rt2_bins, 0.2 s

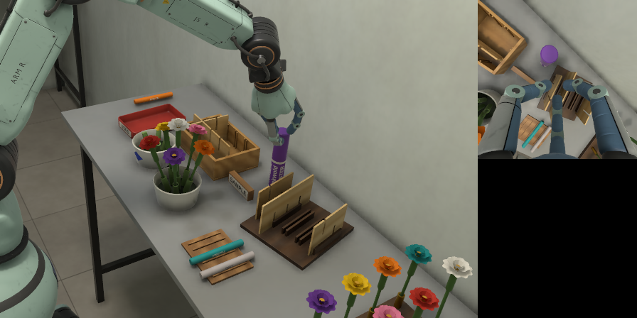R 512 -230 1000, 41 -1 -91, -1 -100 0, 22, tips 0 -19 147, 16 10 147, -17 10 147. Base. Camera -301 -831 1600, 62 55 -56, 70 -71 8

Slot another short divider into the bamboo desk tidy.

0 126 110 101 128 130 130 215 128 128 128 128 128 128 128 128 128 128 128 128
